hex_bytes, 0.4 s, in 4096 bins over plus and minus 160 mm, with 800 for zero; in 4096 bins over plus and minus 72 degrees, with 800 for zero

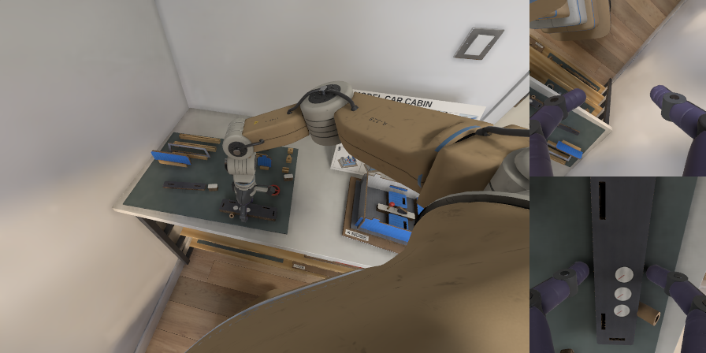R -55 628 358, 0 100 0, -19 0 -98, 53, tips 0 -35 146, 0 35 147. L -339 148 -91, -1 100 0, -87 -1 -49, 60, tips 0 39 146, 0 -38 146. Base. Head -31 52. Camera 651, 0 78 62, 100 0 0

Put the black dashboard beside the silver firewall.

800800800800800800AF48008498018007BE80180080080080080080085B800800800800800800800800800800800
